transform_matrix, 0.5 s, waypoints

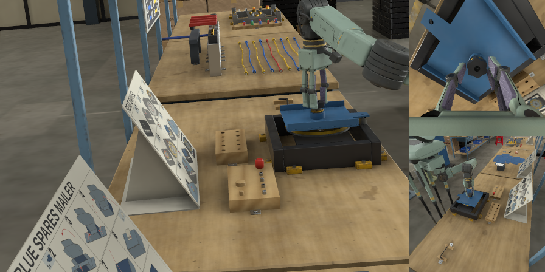R 599 -91 146, 0 0 -100, 75 66 0, 46. Base. Camera 856 1699 614, 4 -96 -29, -100 -1 -9
matrix: -0.665 0.747 -0.003 0.599 0.747 0.665 0.003 -0.091 0.004 0.000 -1.000 0.146; gripper: 0.046
base: 0.000 0.000 0.000

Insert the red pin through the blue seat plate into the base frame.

matrix: -0.659 0.752 -0.003 0.601 0.752 0.659 0.002 -0.090 0.004 0.000 -1.000 0.164; gripper: 0.054
base: -0.001 0.001 0.000
